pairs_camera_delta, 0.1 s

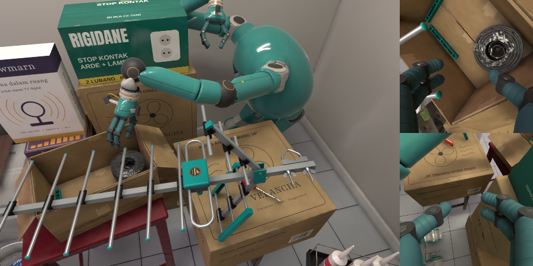R 60 -367 1088, -4 100 0, -99 -4 -14, 39, tips 0 -29 145, 12 27 146, -12 27 147. L -258 19 872, -27 88 40, 29 -32 90, 60, tips 0 39 145, 12 -38 146, -12 -38 146. Camera 865, 0 -68 -73

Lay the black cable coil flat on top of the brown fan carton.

R: position x=+1 y=+10 z=+11 rotation rx=+0.1 ry=-0.4 rz=+0.3 thumb thumb_x=+0 thumb_y=+0 thumb_z=+0 index index_x=+0 index_y=+0 index_z=+0 middle middle_x=+0 middle_y=+0 middle_z=+0 | L: position x=+1 y=+8 z=+8 rotation rx=+0.0 ry=-0.4 rz=+0.3 grip=+1 thumb thumb_x=+0 thumb_y=+0 thumb_z=+0 index index_x=+0 index_y=+0 index_z=+0 middle middle_x=+0 middle_y=+0 middle_z=+0
